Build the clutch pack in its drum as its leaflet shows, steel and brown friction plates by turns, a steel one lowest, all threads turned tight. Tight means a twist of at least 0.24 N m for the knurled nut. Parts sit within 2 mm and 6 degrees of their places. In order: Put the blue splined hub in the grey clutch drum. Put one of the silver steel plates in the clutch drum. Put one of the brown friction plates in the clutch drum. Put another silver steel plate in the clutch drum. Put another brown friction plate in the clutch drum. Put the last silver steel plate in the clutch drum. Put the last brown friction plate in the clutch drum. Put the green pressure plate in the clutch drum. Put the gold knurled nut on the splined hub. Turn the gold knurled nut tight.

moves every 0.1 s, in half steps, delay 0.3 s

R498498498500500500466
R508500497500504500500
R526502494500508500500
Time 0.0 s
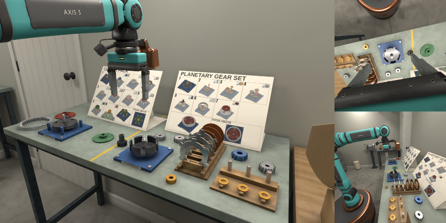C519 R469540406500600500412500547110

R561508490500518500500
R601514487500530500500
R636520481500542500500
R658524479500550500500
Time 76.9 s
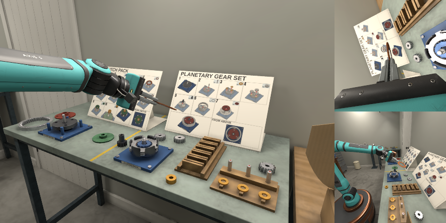C519 R484554425576541550468591474003

R440574462515508483500
R467556478509504491500
R487536491
R496520496
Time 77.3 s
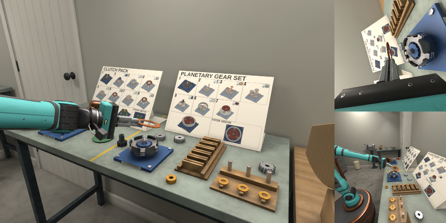C519 R470569415583524550480597487003

hold
hold
hold
hold
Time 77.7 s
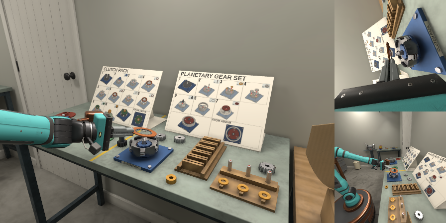C519 R468573414584522550481598488003

hold
hold
R500498498
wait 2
R500510498502500496500
R500520498
R500532498504500496500
R500534498502500496500
R498532498
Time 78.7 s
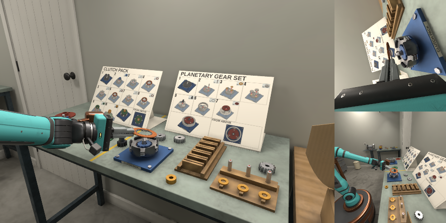C519 R468574414584522550482598489003

R498528498
R498520498
hold
hold
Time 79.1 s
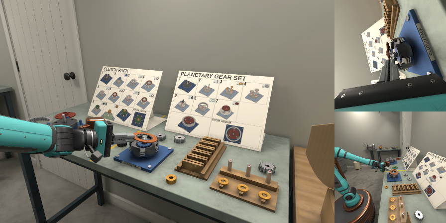C519 R468580414584519550483598490003

hold
hold
R500498498500502500510
R500498498500502500507
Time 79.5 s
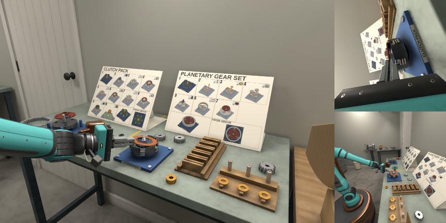C519 R468582414584519550483598490003

hold
hold
R500498500495500508500
R502498500489500521500
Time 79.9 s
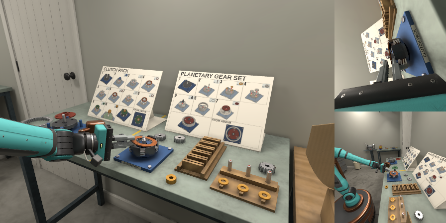C519 R468582414585519549483598490009

R502498500482500535500
R502496500477500543500
R496496498479498539500
R488494493
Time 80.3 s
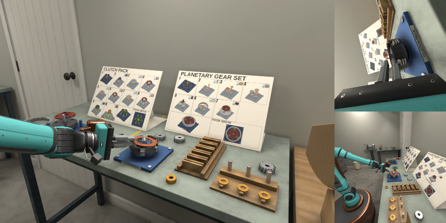C519 R469582414583529548475596485009

R483496491
R481496489
R483498491500500502500
hold
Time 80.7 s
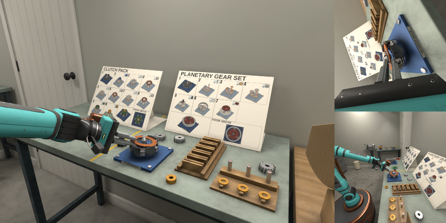C519 R468582414577546545460589476009

hold
hold
hold
R492482493500500500540
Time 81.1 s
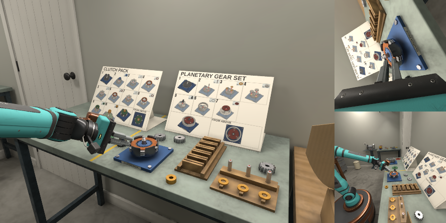C519 R466582413576547545460588476009

R486466495500502504540
R475454518493508520537
R467454550485514541500
R450466585478518561500
R435484606475522574500
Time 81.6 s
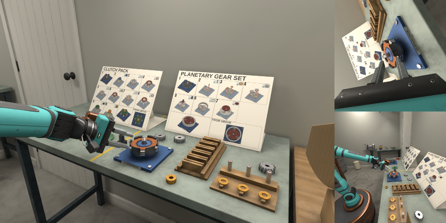C519 R465579412576548544459588476049

R416500619472522582500
R403512624472524586500
R389524629472524586500
R383534628472524582500
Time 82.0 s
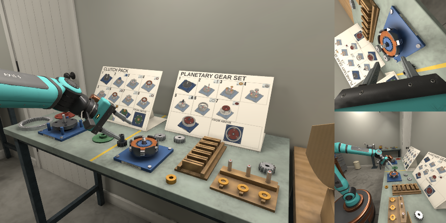C519 R459574423564570532436572473058

R384550618475522574500
R395560601478518565500
R427562567485512545500
R459554537492508526500
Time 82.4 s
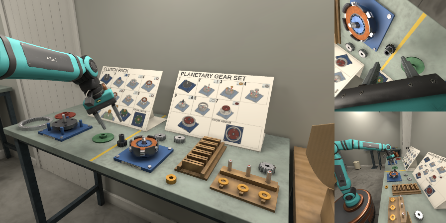C519 R440578445524597510406526476058

R483538511
R496522502
R500512498
hold
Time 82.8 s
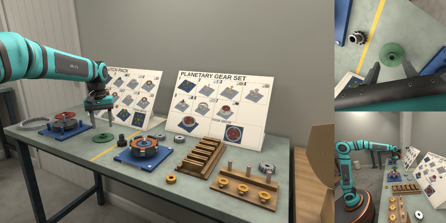C519 R428588456501600500402501481058

hold
hold
hold
hold
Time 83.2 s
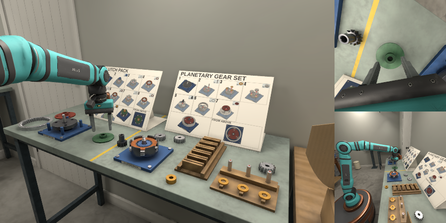C519 R427590456500600500402500482058

hold
R502496496
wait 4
R500512498
R502528498
R502540498
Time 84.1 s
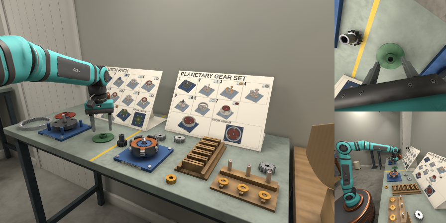C519 R428590456500600500402500482058

R502540498
R500528498
R500516498
hold
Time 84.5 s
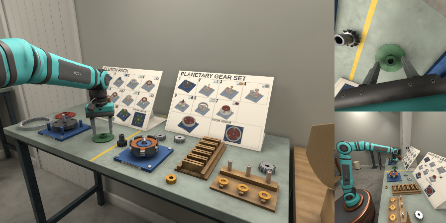C519 R428595456500600500402500482058

R500500498500500502464
hold
hold
R502496498
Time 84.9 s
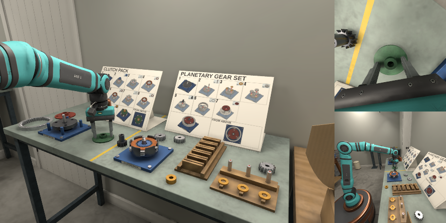C519 R428598456500600500402500482048

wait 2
R500480498
R502456496502502500500
R509416491502508500500
R521384479500520500500
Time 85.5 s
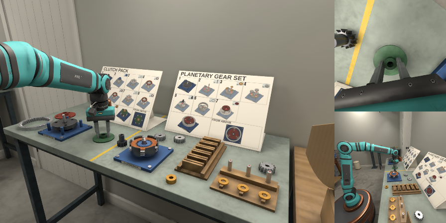C519 R428598456500600499402500482033

R551376457500546500500
R579390435500574500500
R604422417500594500500
R615448408500606500500
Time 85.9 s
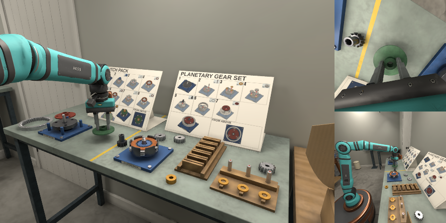C519 R431583454499600500400499492033

R621468404498612500500
R623476402498614498500
R623478400498614498500
R621478402498614498500
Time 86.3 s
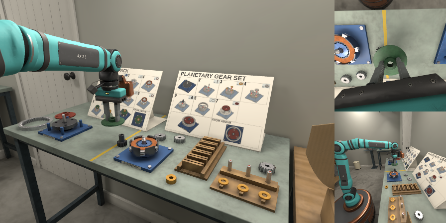C519 R446574443499600500407499537033

R615490408498608500500
R602502417498596500500
R572518441498568498500
R541530465
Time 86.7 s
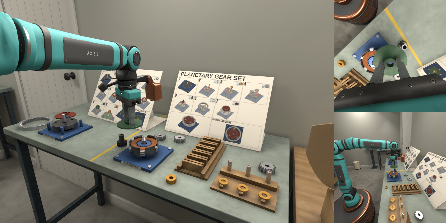C519 R465571428499600500447499585033

R517528485500516498500
R504520494
hold
hold
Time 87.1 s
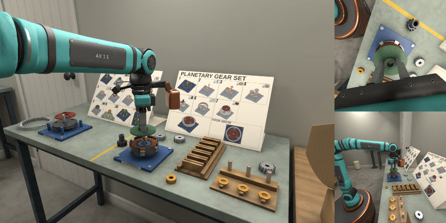C519 R477574419499600500481500598033

hold
hold
R500496500
hold
hold
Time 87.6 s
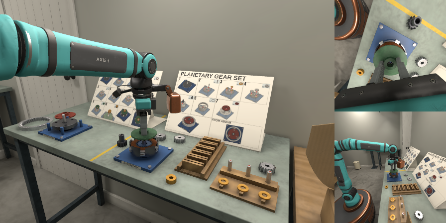C519 R477576419500600500482500598033

R498496502
hold
hold
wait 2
R498506498
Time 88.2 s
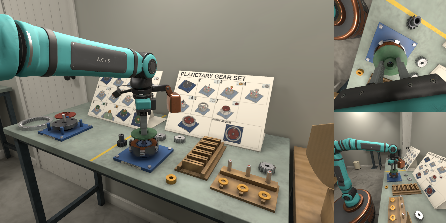C519 R477576420500600500482500598033

R496518496
R496530496
R496534498
R498534498
R498530498
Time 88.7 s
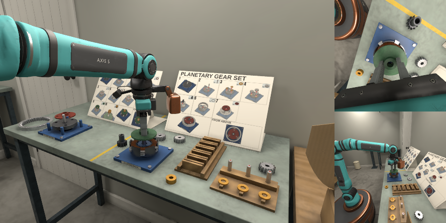C519 R477578419500600500482500598033

R498520498
hold
hold
hold
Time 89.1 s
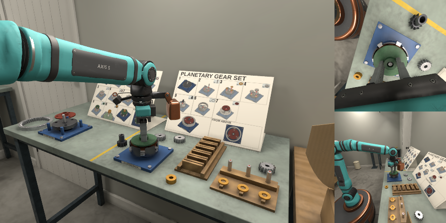C519 R477584419500600500482500598033

hold
R498498500500500500512
hold
hold
hold
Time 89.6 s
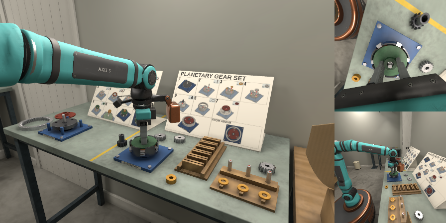C519 R477585419500600500482500598033

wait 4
R498498496
hold
hold
R500498498
hold
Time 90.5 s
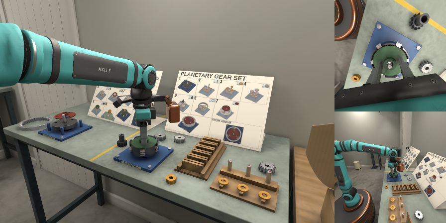C519 R476585419499600500482500598045

hold
R498482498
R498462496500498498511
R503428484500490498500
R510408467500478500500
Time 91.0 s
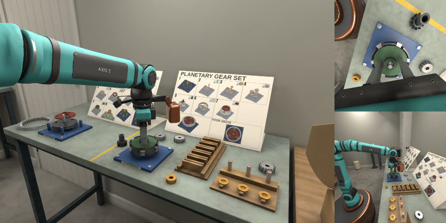C519 R476585419499600500482500598045

R525432430500450500500
R539478392500422500500
R553518373500402500500
R565538372500392500500
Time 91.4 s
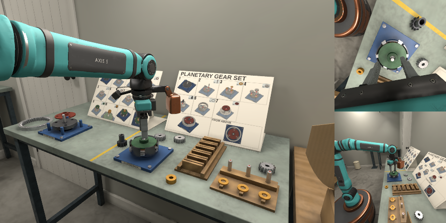C519 R478574415500600500471500596056

R572542383500388500500
R578544391500390500500
R575550405498398498500
R570554421498410498500
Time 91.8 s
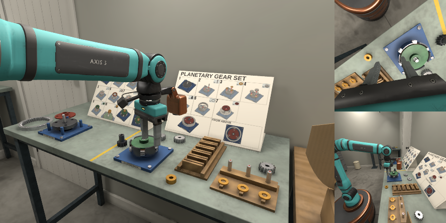C519 R486577398500600500430499572056

R548554447498438498500
R526548472500464500500
R509534489
R502520496
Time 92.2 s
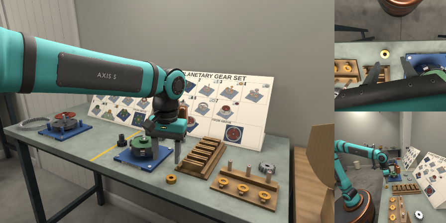C519 R498585384500600500403500525056

hold
hold
hold
hold
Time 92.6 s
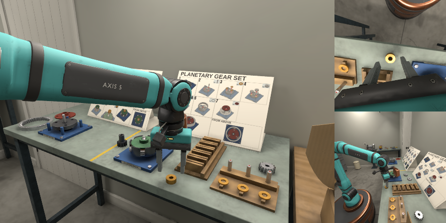C519 R501591382499600500401500515056

hold
hold
R496498500
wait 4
R498506498
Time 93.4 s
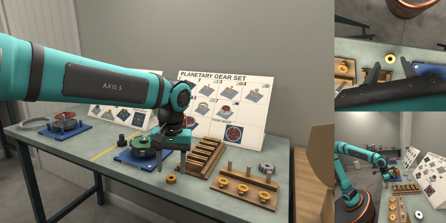C519 R501591382500600500401500515056

R498516498
R498528498
R498536498500500498500
R498536498
R498530498
R498518500
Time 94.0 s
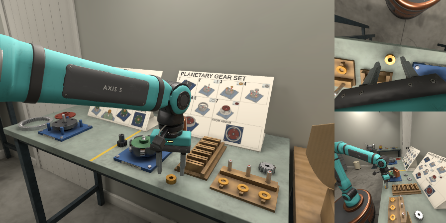C519 R501593382500600500401500515056

hold
hold
R498500498500500500464
hold
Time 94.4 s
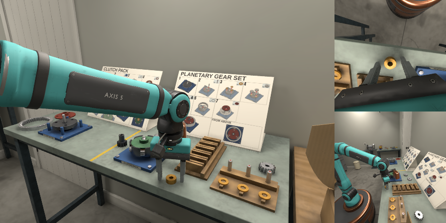C519 R501599382500600500401500515056

hold
hold
hold
hold
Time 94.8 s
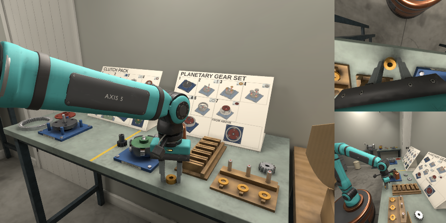C519 R501599382500600500401500515031

R498484500
R498466500
R496432504500496500500
R491404511500490500500
R480382533500472500500
R464378554500450500500
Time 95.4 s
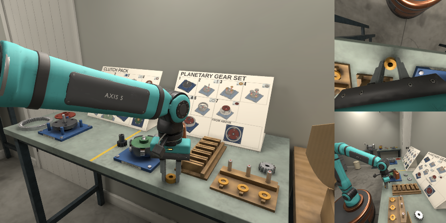C519 R500597382500600500401500515031

R450396579500428500500
R439418596500414500500
R432438608500404502500
R430448611500400502500
